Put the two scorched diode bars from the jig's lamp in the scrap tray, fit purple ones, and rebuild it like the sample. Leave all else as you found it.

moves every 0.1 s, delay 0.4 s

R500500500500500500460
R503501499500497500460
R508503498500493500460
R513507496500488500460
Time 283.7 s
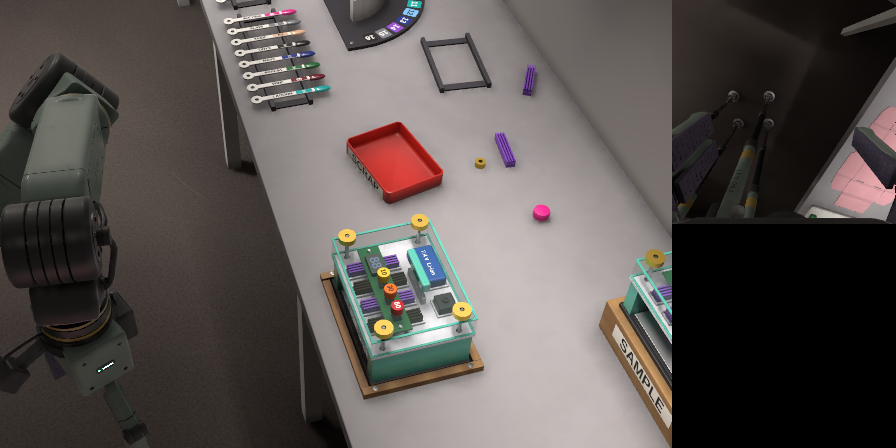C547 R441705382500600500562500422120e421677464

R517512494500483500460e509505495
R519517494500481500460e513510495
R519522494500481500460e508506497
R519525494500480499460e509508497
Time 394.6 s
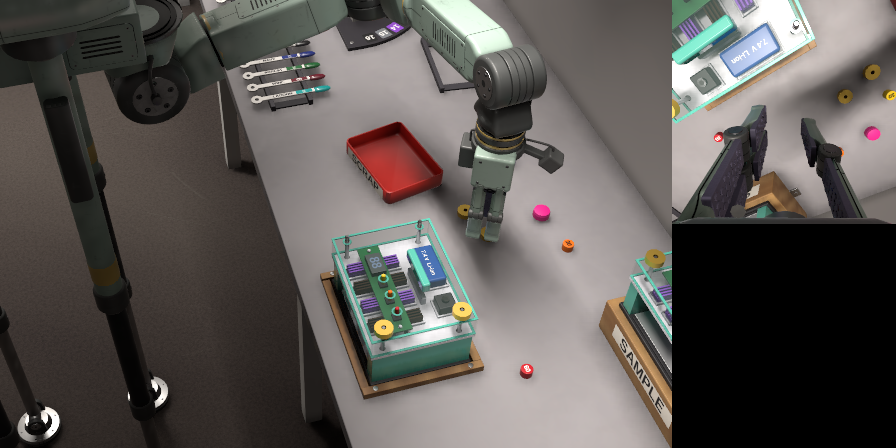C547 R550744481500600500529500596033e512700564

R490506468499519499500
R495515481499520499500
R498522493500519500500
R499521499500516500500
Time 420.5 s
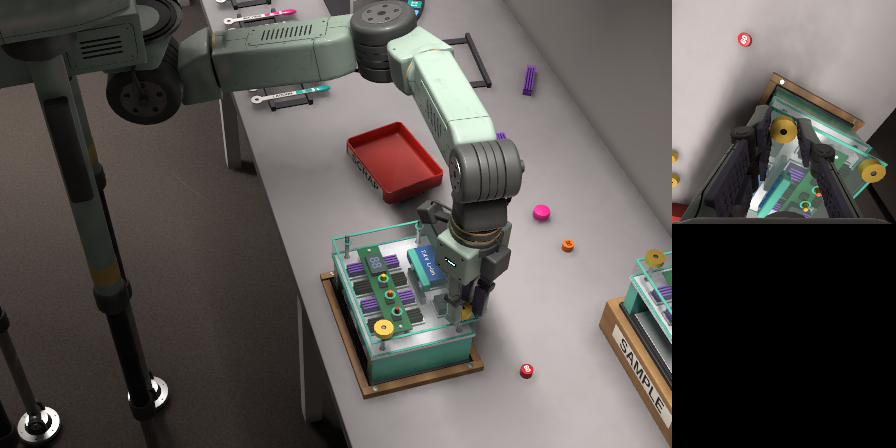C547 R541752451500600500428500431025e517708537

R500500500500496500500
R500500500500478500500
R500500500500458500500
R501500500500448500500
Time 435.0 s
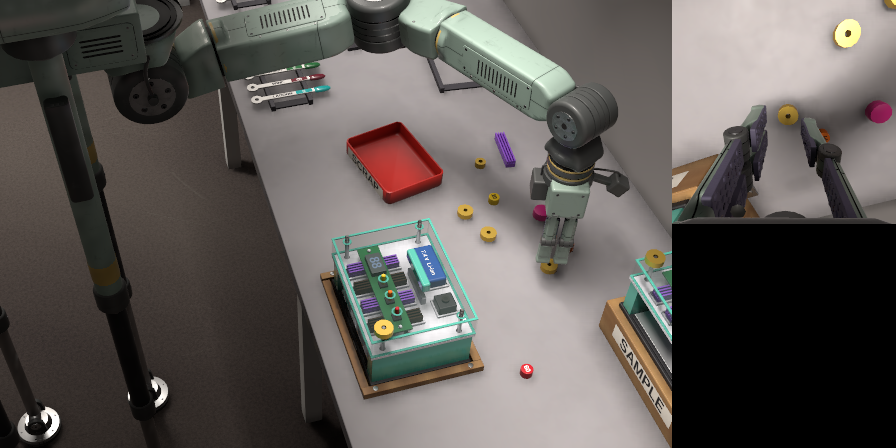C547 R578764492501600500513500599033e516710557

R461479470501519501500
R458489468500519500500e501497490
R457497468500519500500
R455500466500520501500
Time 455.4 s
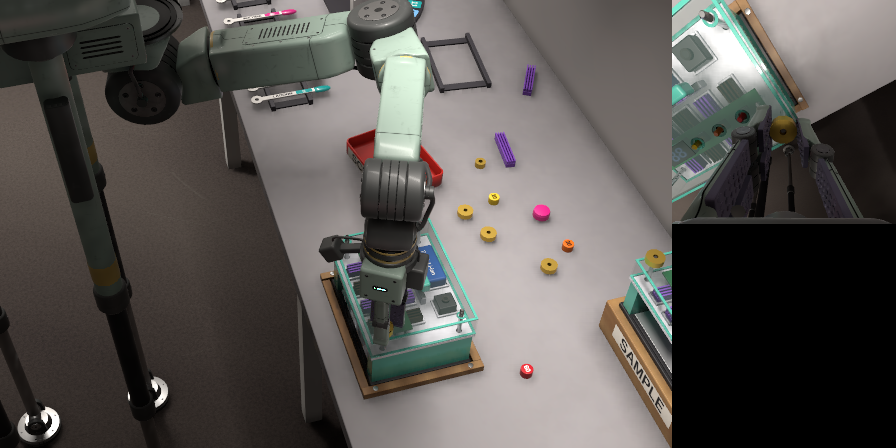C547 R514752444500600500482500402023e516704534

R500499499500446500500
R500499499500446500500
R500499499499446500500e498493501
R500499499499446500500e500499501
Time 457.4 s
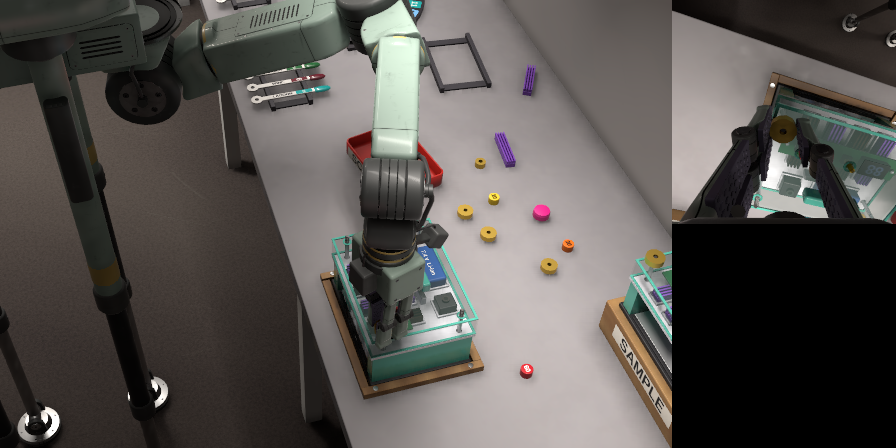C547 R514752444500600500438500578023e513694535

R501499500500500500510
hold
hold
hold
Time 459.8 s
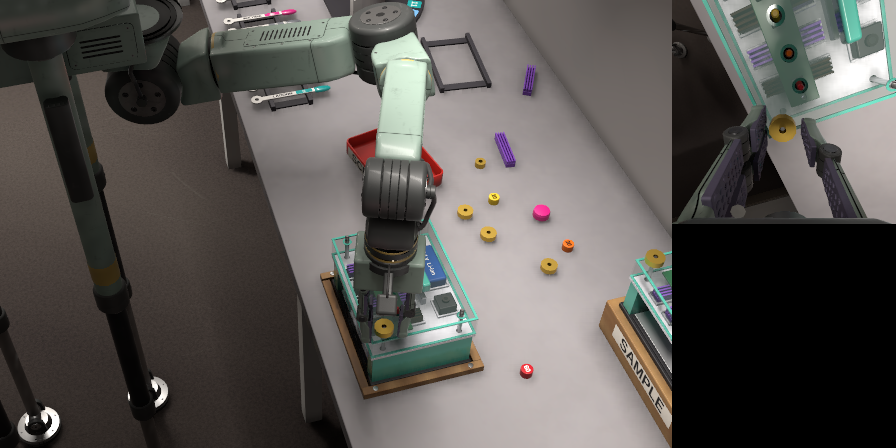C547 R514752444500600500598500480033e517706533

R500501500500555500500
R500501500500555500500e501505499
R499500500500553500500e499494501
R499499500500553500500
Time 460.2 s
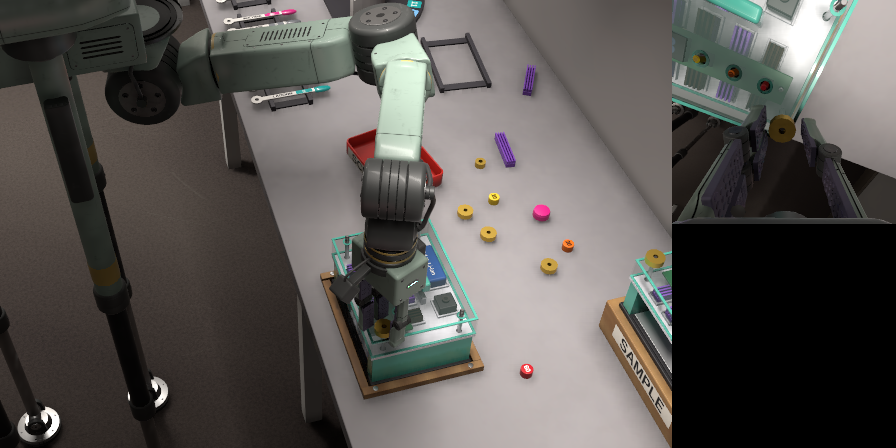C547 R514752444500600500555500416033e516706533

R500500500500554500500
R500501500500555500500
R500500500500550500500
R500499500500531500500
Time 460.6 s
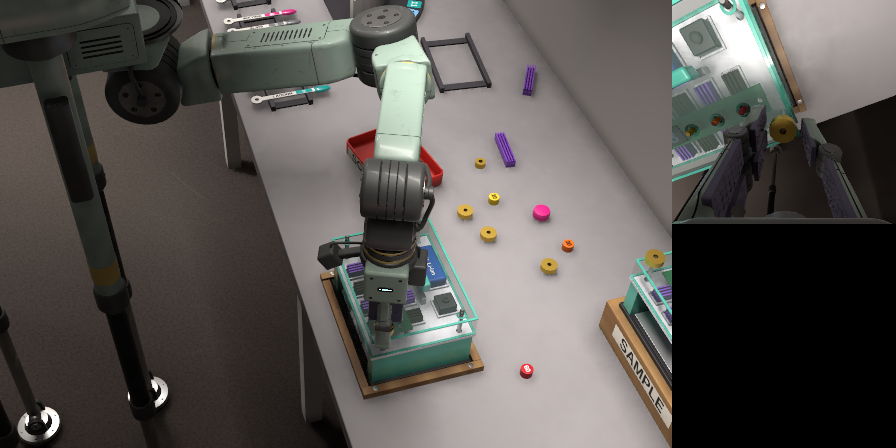C547 R514752444500600500478500402033e517706533

R500500500500512500500
hold
R500500500500500500484
hold
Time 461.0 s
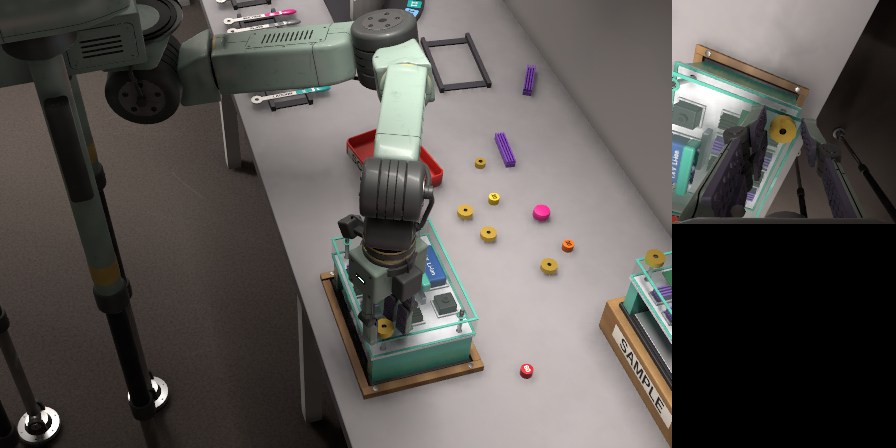C547 R514752444500600500416500446033e517709533

hold
hold
hold
hold
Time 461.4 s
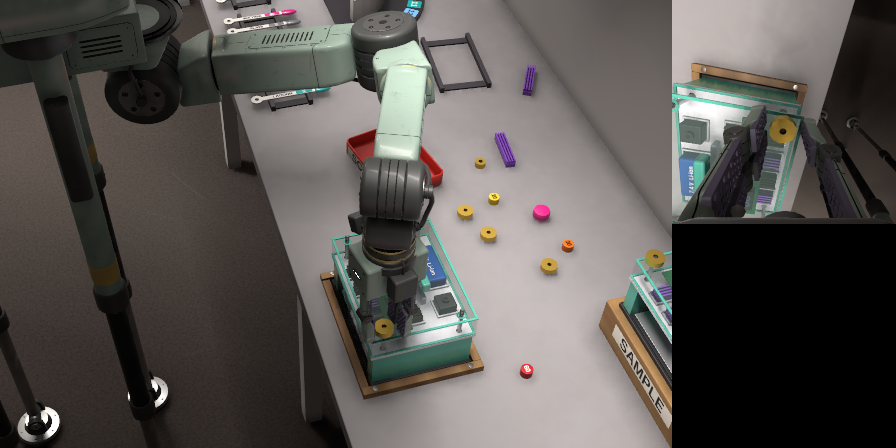C547 R514752444500600500410500456032e517709533

hold
R500500500500499500490
R500500500500496500500
R500500500500478500500
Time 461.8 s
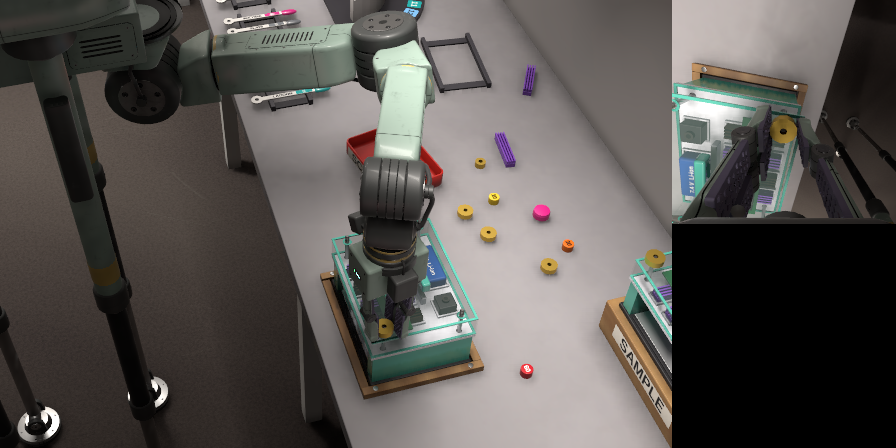C547 R514752444500600500410500456023e517709533

R500500500500458500500
R500500500500447500500
R500500500500447500500
R500500500500447500500
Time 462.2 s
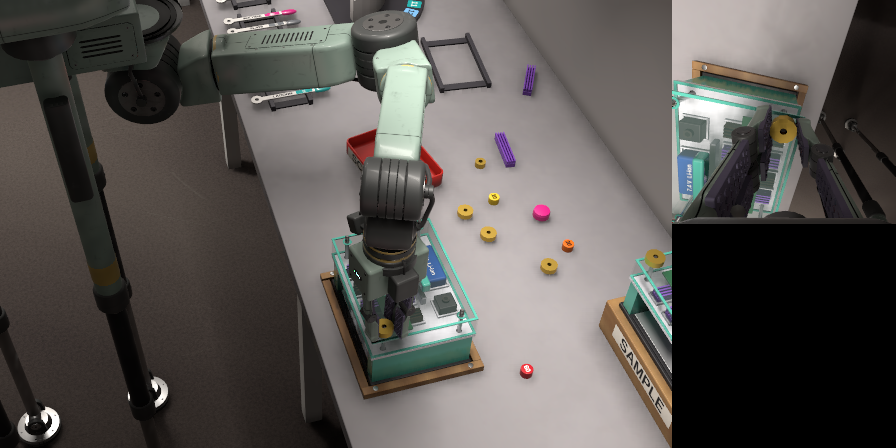C547 R514752444500600500413500451023e517709533

R500500500500446500500
R500500500500445500500
R500500500500446500500
R500500500500447500500
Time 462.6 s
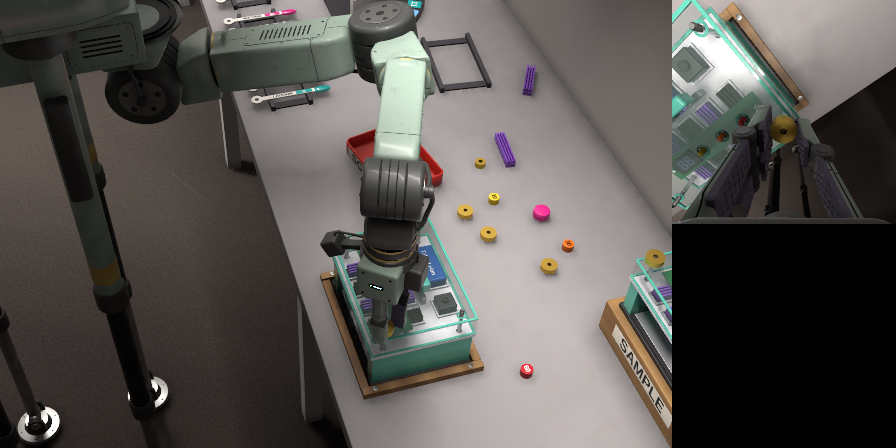C547 R514752444500600500470500405023e516706533

R500500499500447500500
R500500499500446500500
R500500499500446500500
R500500499500445500500
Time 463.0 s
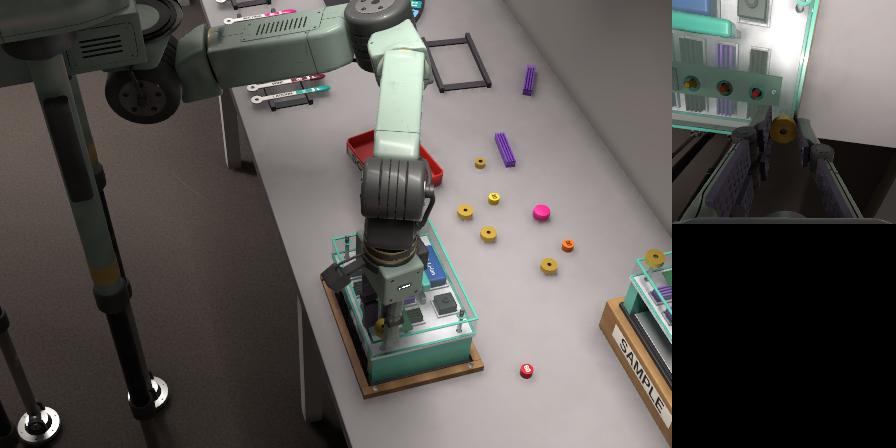C547 R514752444500600500549500413023e515701534

R500500499499446500500e498495501
R500500499499446500500e500501501
R500500499500445500500
R500500499500445500500e500499500
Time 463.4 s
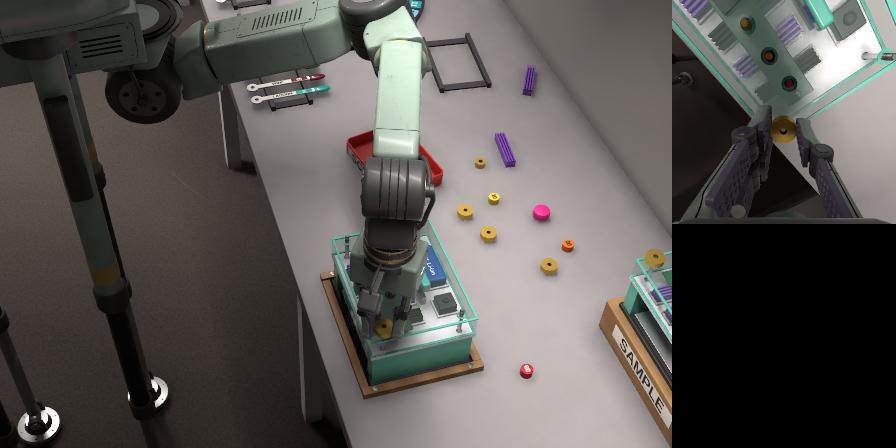C547 R514752444500600500596500474023e514696534

R500500499500447500500e502505501
R500500499500447500500
R500500499500445499500e501503500
R500500500500446499500
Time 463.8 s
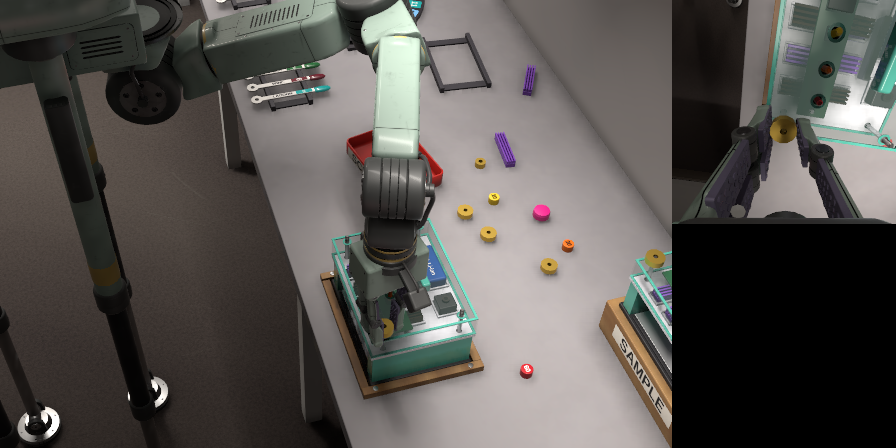C547 R514752444500600500586500552023e513694534

R500500500500445500500e498495500
R500500500500447500500e501503500
R500500500500447500500
R500500500500447500500e498494500
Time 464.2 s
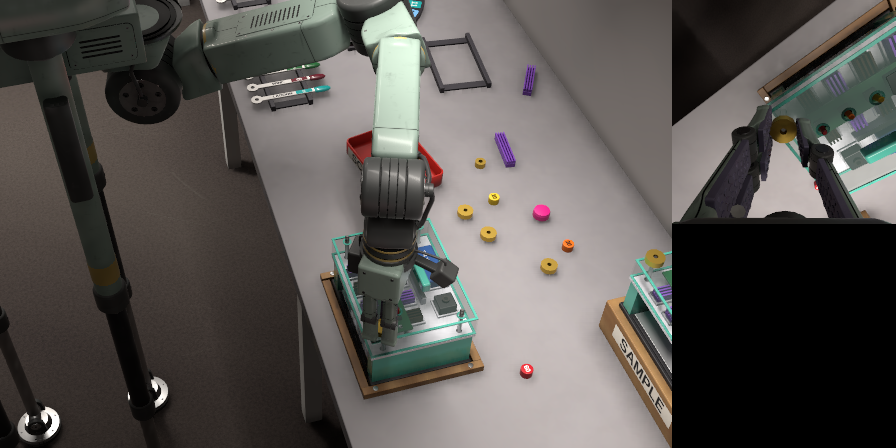C547 R514752444500600500523500597023e513694535

R500500500500449500500
R500500500500469500500
R500500500500488500500
hold
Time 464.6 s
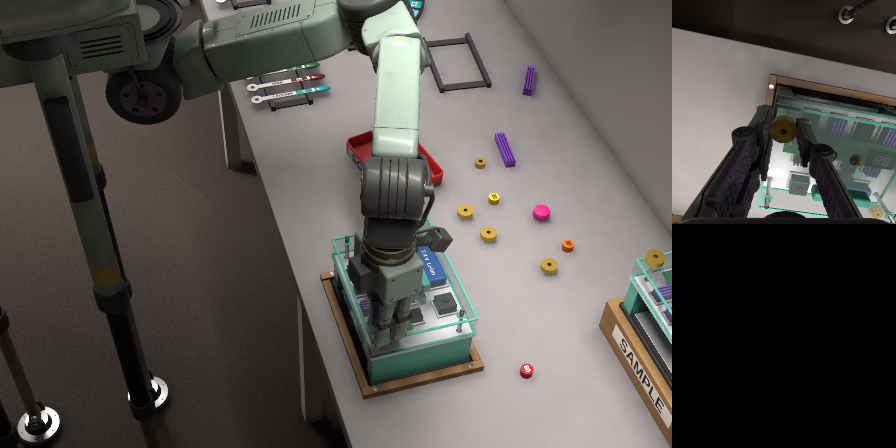C547 R514752444500600500446500584023e513694535

hold
R500500500500500500510
hold
hold
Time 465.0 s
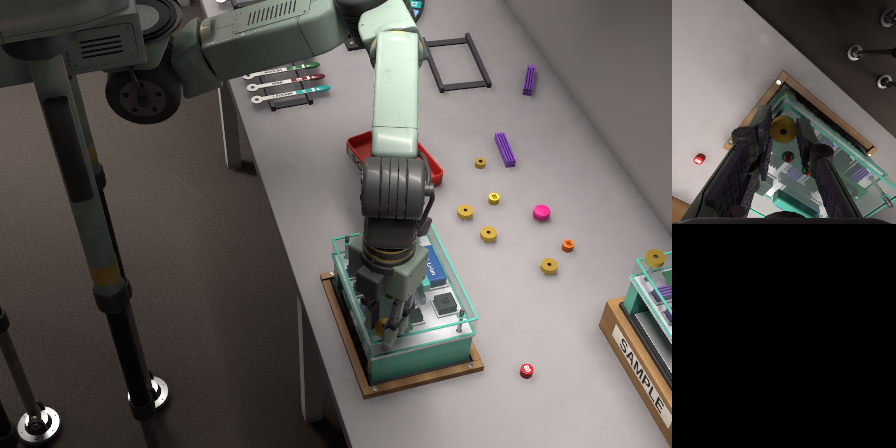C547 R514752444500600500419500558023e512691535

hold
R500500500500504500500
R500500500500522500500
R500500500500542500500
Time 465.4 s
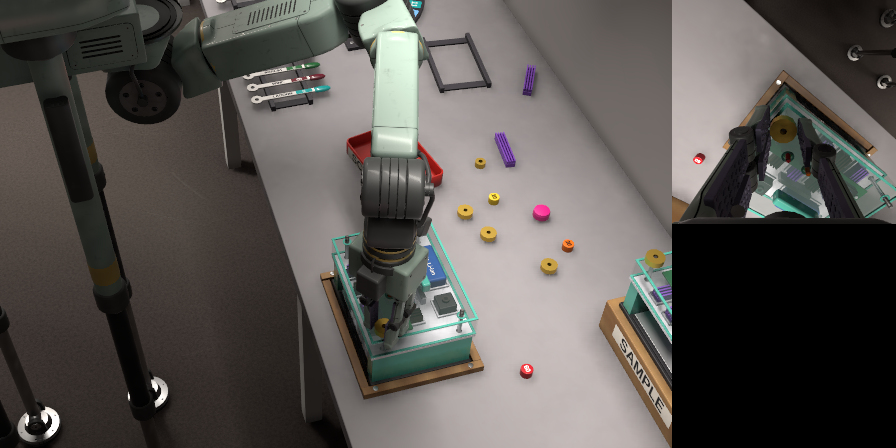C547 R514752444500600500418500558030e512691535

R501500500500552500500
R500500500500554500500
R500501500500554499500
R500500500500554499500
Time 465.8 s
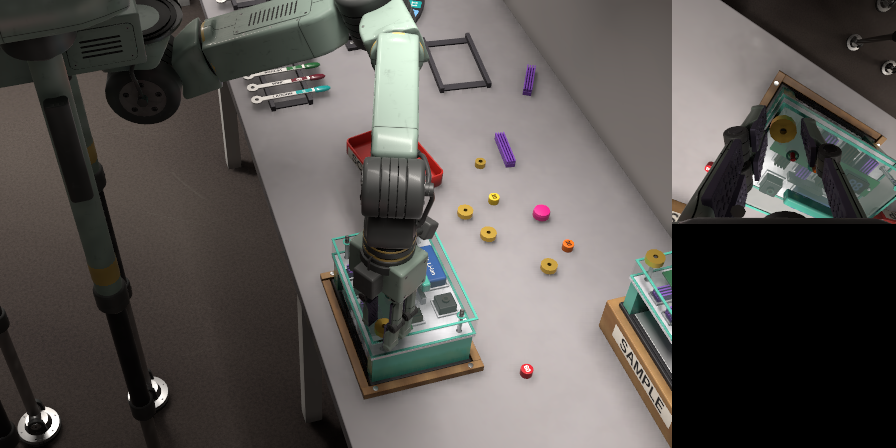C547 R514752444500600500433500574033e512692535

R501500500500555500500e504515499
R500500500500555500500
R500501500500553500500
R500500500500554500500
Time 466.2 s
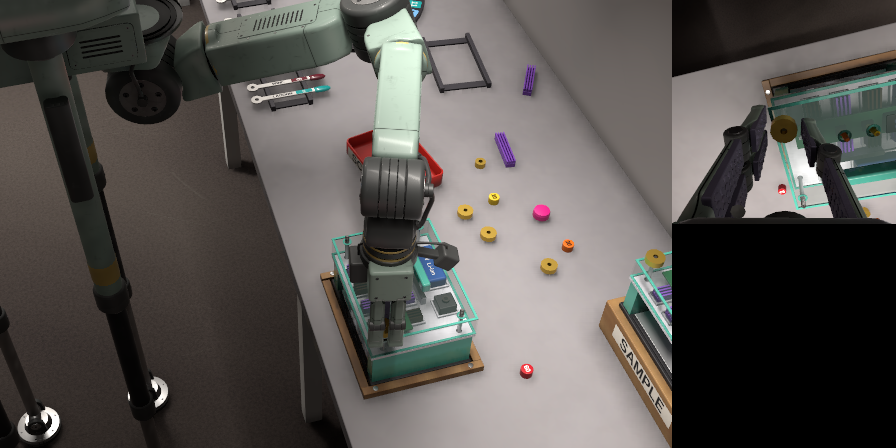C547 R514752444500600500506500600033e514697534

R501500499500553500500
R500500499500553500500
R500500500500553500500
R500500500500555500500e501503499
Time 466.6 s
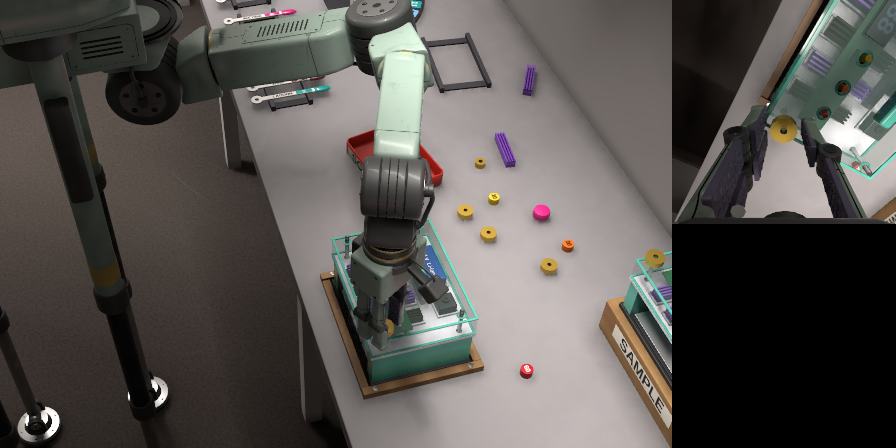C547 R514752444500600500576500565033e516703534

R500500500500553500500e499495500
R500500500500553500500
R500500500500554500500
R500500499500553500500
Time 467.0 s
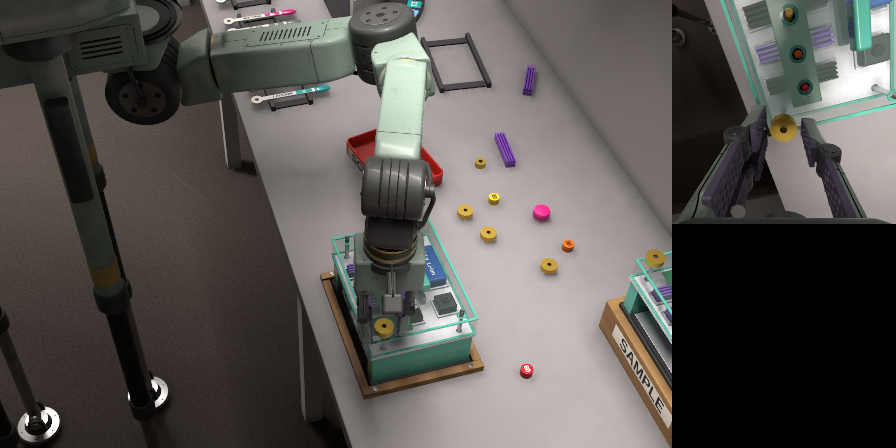C547 R514752444500600500600500490033e516706533

R500500499500553500500e499494500
R500500500500554500500
R500500501500554500500
R500501500500554500500
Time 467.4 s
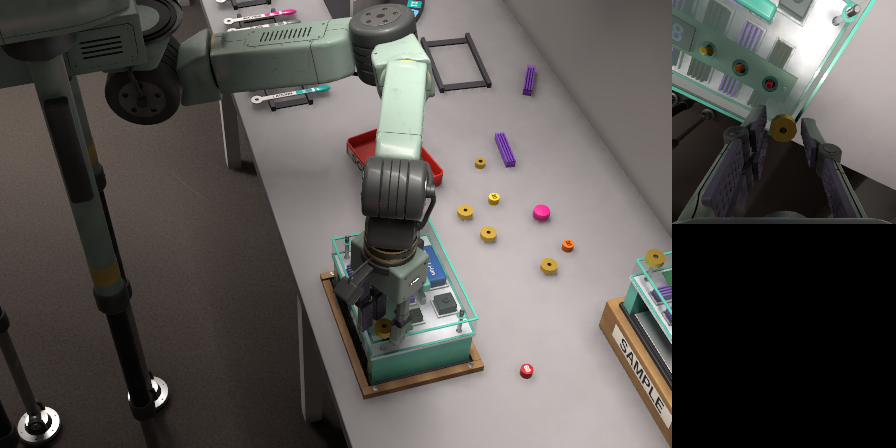C547 R514752444500600500563500422033e517707533

R499500500500554500500e499495501
R499499500500553500500
R500499500500554500500
R500501500500550500500
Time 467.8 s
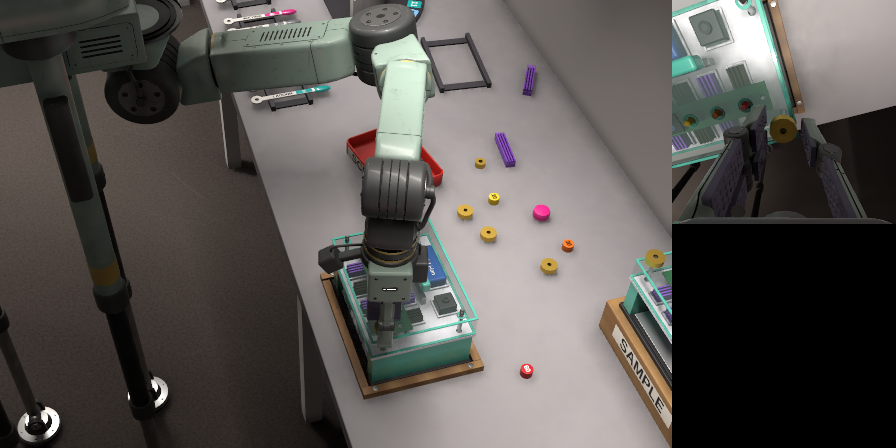C547 R514752444500600500488500401033e517707533

R500501500500531500500
R500500500500511500500
hold
R500500500500500500484
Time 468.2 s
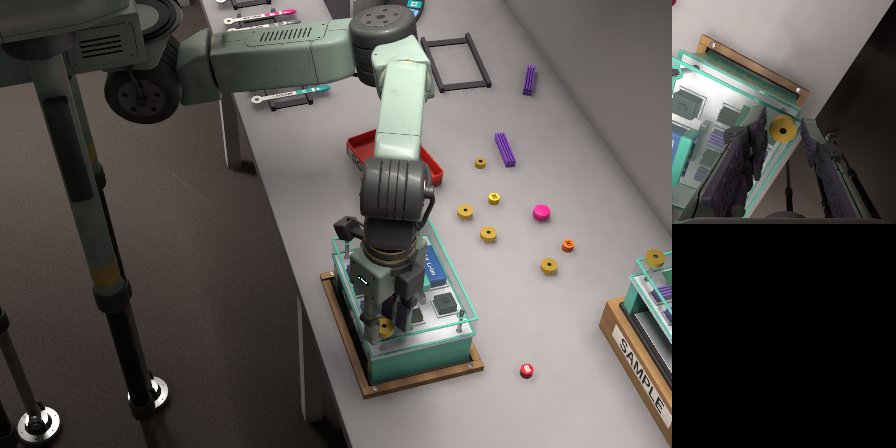C547 R514752444500600500421500439033e517707533

hold
hold
hold
hold
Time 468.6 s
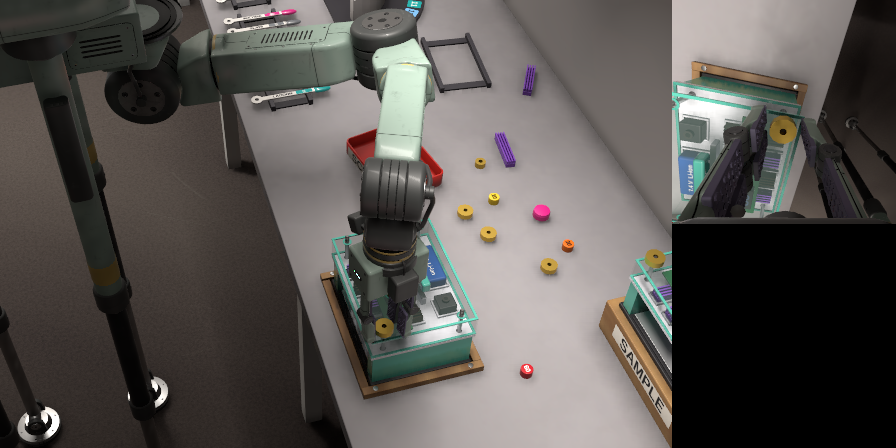C547 R514752444500600500411500455033e517708532

hold
hold
R500500500500500500490
R500500500500496500500
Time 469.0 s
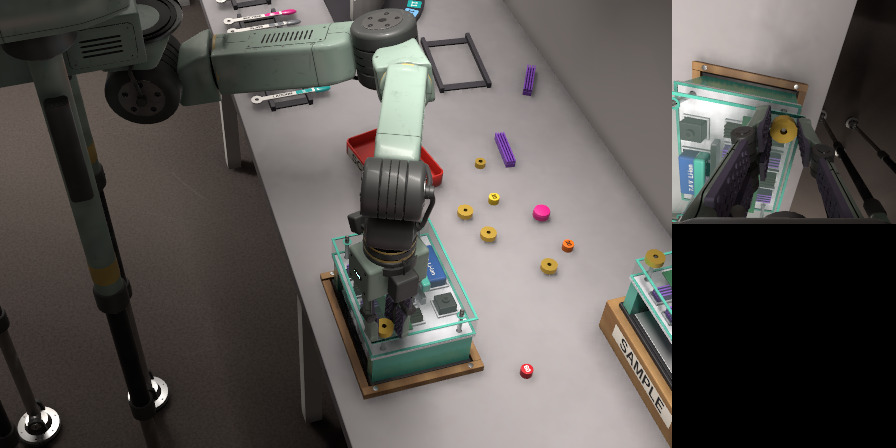C547 R514752444500600500411500455024e517708532

R500500499500477500500
R500500499500456500500
R500499499500446500500
R500499499500444500500
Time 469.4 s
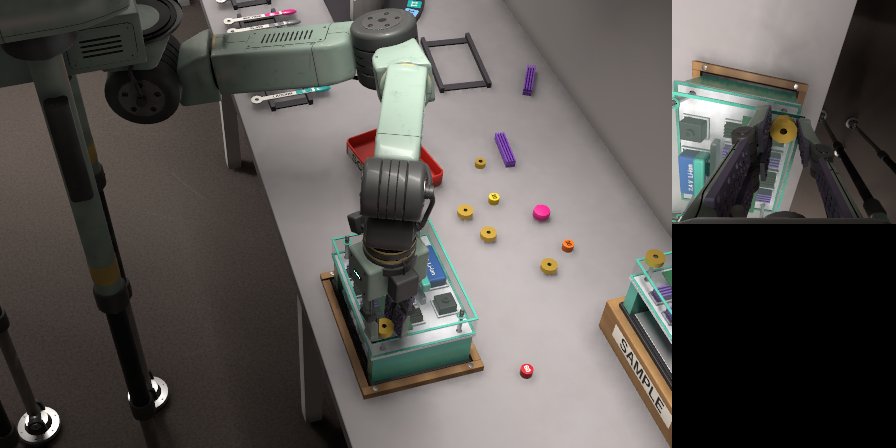C547 R514752444500600500411500454023e517708532

R500499499500444500500
R500499499500445500500
R500499499500443500500
R500499499500443499500
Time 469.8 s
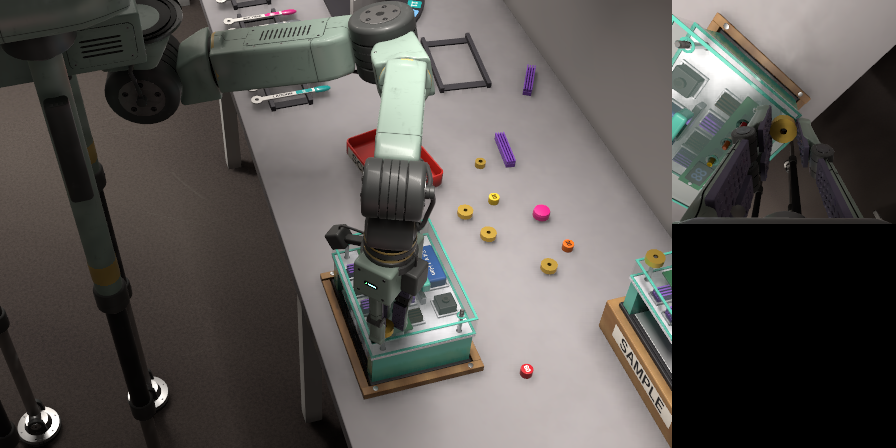C547 R514752444500600500456500410023e516706533

R500499499500443499500
R500499499500444500500e494482502
R500499499499444500500
R500499500499444500500e498494501
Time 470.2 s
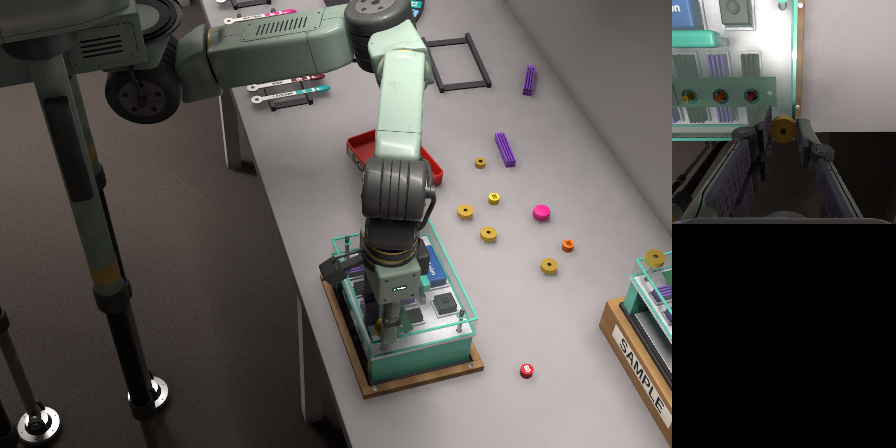C547 R514752444500600500536500407023e515701534

R500499500500445500500e501502501
R500499500500444500500
R500499499500444499500e499498500
R500499500500444499500e501503500
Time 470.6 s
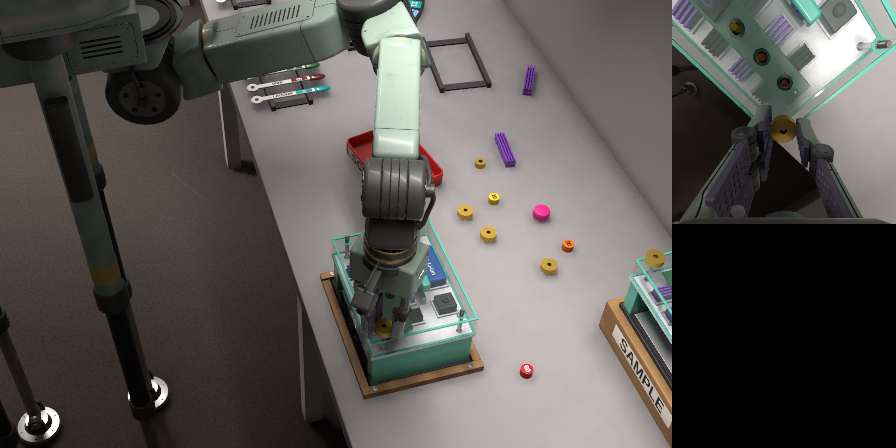C547 R514752444500600500593500464023e513694534

R500499500500443500500
R500499500500443500500e500500500
R500499500500444499500e500501500
R500499499500444500500e499498500
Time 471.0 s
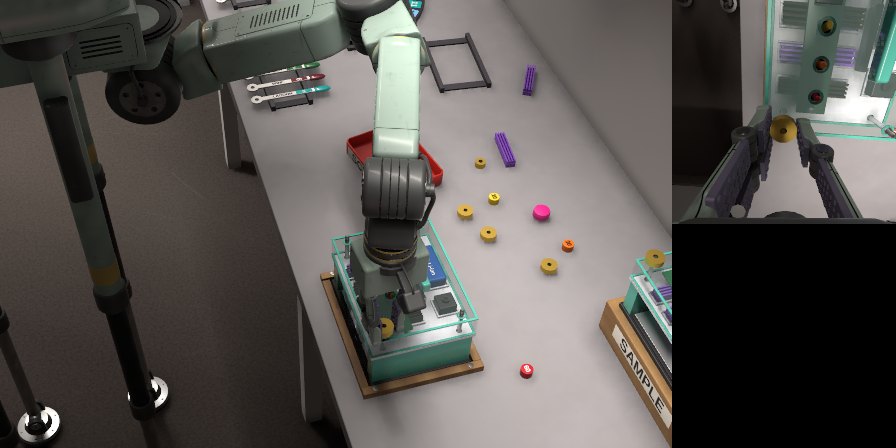C547 R514752444500600500590500544023e513694534

R500499499500443500500e501502500
R500499499500443499500
R500499499500444499500e500499500
R499499500500444500500e501503499
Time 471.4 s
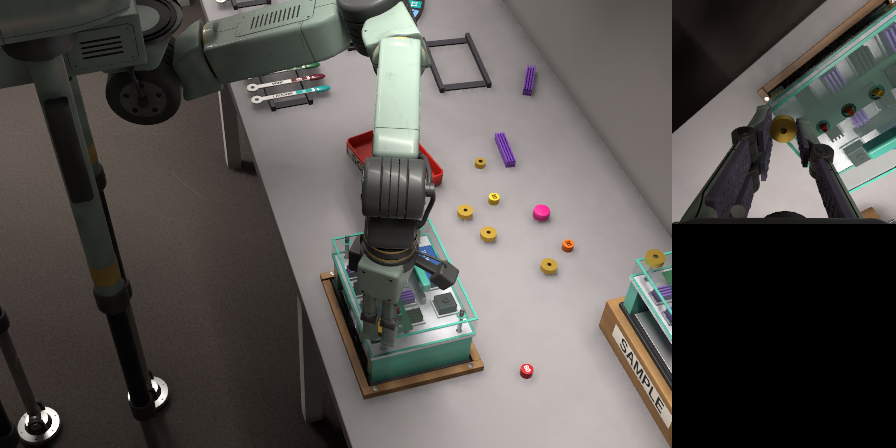C547 R514752444500600500529500596023e513694535

R500500500500443500500
R500500500500448500500
R499498499500467500500
R500497500500488500500
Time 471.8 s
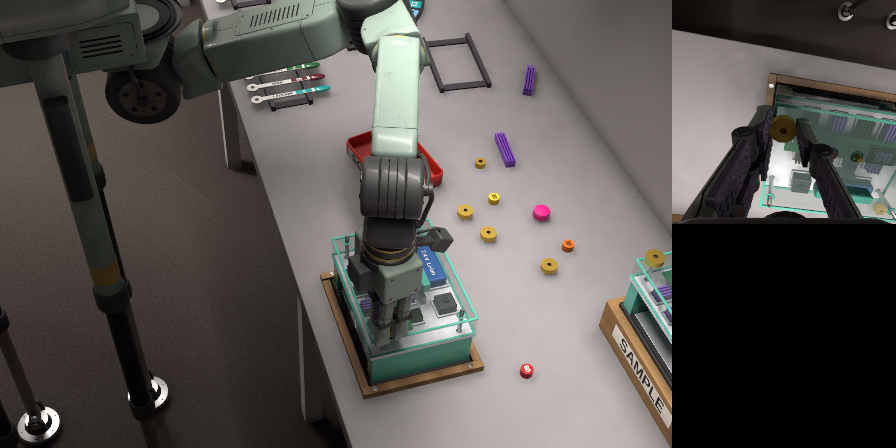C547 R514751444500600500448500586023e513694534

hold
hold
hold
hold
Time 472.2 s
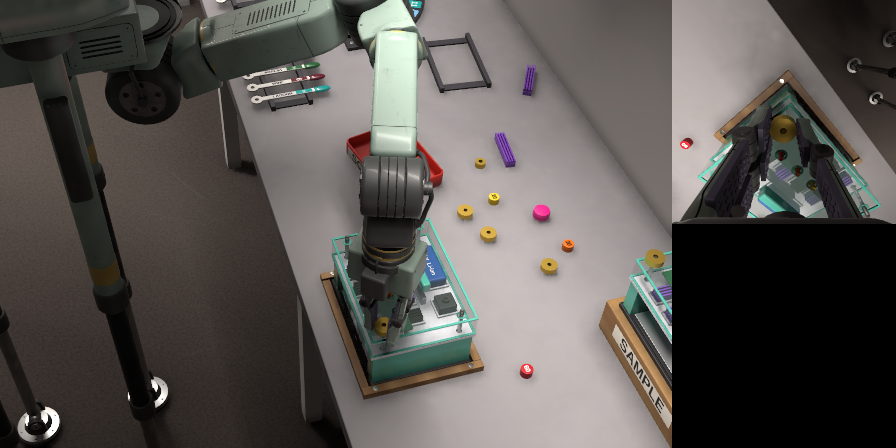C547 R514751444500600500409500541023e512691534

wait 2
R500493500500505500500
R500485500500510500500
R504480504500515500500
R509481510500518500500
R520489521500519500500
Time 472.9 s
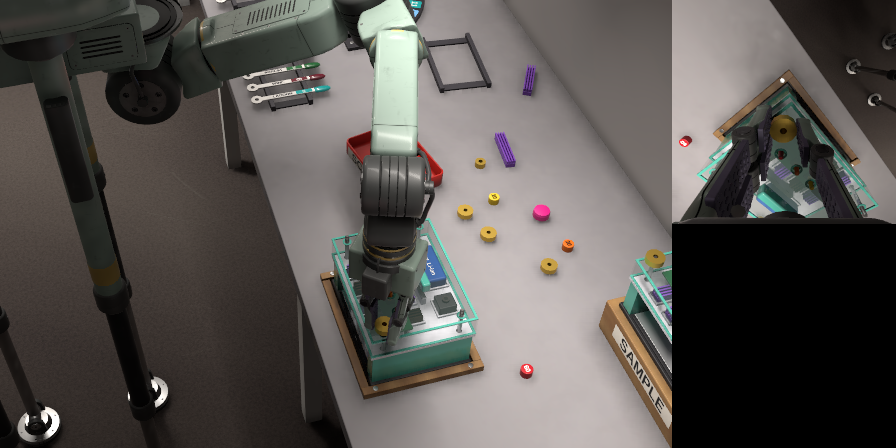C547 R514751444500600500409500541023e512691534

R530496531500520500500
R536500537500520500500e504513531
R538500540500519500500
R538500540501519500500
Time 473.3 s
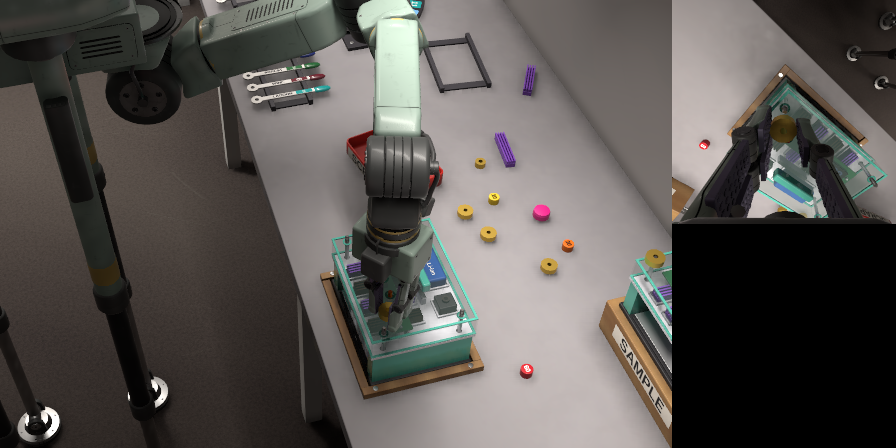C547 R516744446500600500419500558023e511689536

R539500541501520500500
R538501540500520500500
R538503540500520500500
R537510539500519499500
